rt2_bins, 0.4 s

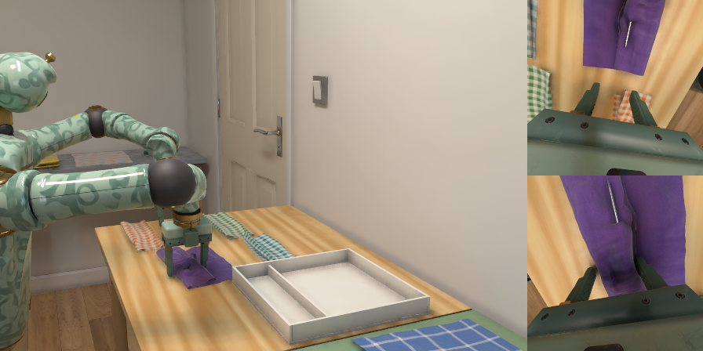R 519 -62 16, 0 12 -99, 100 0 0, 73. L 537 128 83, 6 -10 -99, -100 -1 -6, 54. Base. Camera 190 -1307 521, 39 90 -21, 92 -40 -1

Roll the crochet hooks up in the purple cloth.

0 128 131 128 128 128 128 86 158 109 120 129 161 128 141 128 128 128
